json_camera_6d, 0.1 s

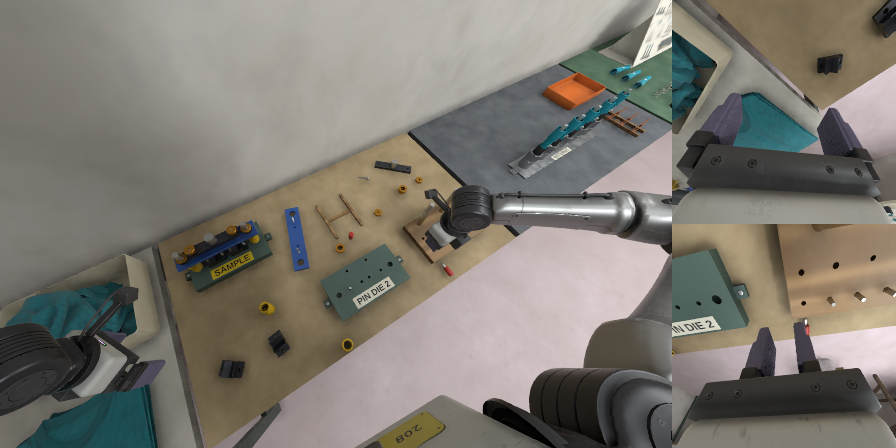R 280 48 621, 0 47 89, 86 -45 24, 26. L -382 250 419, 0 46 89, 90 38 -20, 94. Base. Head -24 62. Camera 700, 0 -46 -89
{"right": {"position": [0.280, 0.048, 0.621], "rotation": [-0.511, -0.762, 0.398, 0.859, -0.451, 0.240], "gripper": 0.026}, "left": {"position": [-0.382, 0.250, 0.419], "rotation": [0.432, -0.800, 0.417, 0.902, 0.381, -0.204], "gripper": 0.094}, "base": [0.000, 0.000, 0.000], "head": [-0.421, 1.090]}

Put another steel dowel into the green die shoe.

{"right": {"position": [0.324, 0.040, 0.649], "rotation": [-0.511, -0.762, 0.398, 0.860, -0.453, 0.236], "gripper": 0.026}, "left": {"position": [-0.382, 0.250, 0.419], "rotation": [0.432, -0.799, 0.417, 0.902, 0.381, -0.203], "gripper": 0.094}, "base": [0.000, 0.000, 0.000], "head": [-0.421, 1.090]}
